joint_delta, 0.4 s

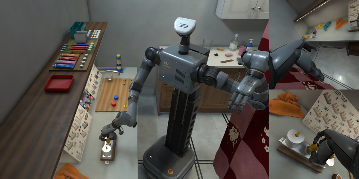R joints 27 13 -38 79 -10 -90 88, 614 -144 82, 1 1 -100, 68 -74 0, 14, tips 18 25 107, 26 67 109, 6 45 64, -14 42 57. L joints -24 67 89 135 107 -114 23, 265 441 545, 0 0 -100, -100 0 0, 96, tips 17 13 122, 29 -106 123, 6 -107 125, -18 -107 121. Torso joints 775. Base. Camera 1124 594 1158, -58 -56 -60, -69 72 0

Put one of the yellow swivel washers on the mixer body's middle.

R500500500500500499499499t500499500i500500499m500500500r500500500 L500500500500500500499500 B500500500
